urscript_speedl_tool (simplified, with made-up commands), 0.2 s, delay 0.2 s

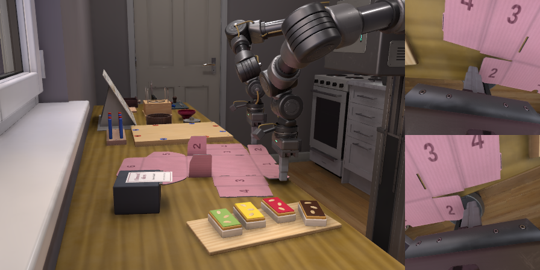R 205 375 1453, 1 100 0, -7 0 100, 0. L 235 374 1043, 0 100 0, -8 0 100, 0. Camera 1206, 0 23 97, 100 0 0

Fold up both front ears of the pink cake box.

right: speedl(in_tool([-0.004, -0.040, -0.074, 0.00, 0.00, 0.00]), a=5)
right: rq_move(255)
left: speedl(in_tool([0.002, 0.040, -0.071, 0.00, 0.00, 0.00]), a=5)
left: rq_move(255)
